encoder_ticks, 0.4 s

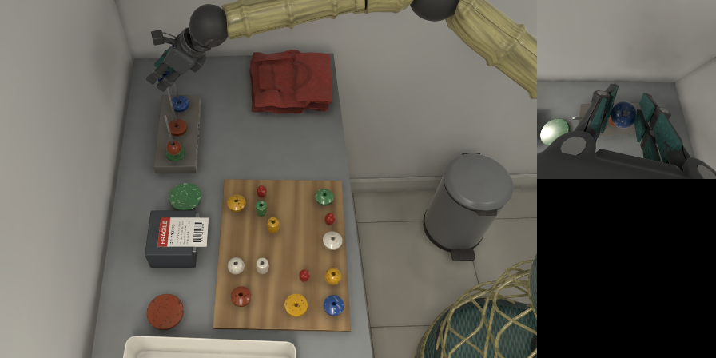R joints 115 25 52 55 -77 -51 35, 1116 -288 250, 61 -6 -79, -10 -99 0, 38. Torso joints 585. Base. Camera 688 596 1234, 10 -54 -84, -98 -18 -1
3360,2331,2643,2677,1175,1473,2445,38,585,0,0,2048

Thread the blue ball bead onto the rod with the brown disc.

3346,2335,2633,2691,1161,1497,2464,32,584,0,0,2048
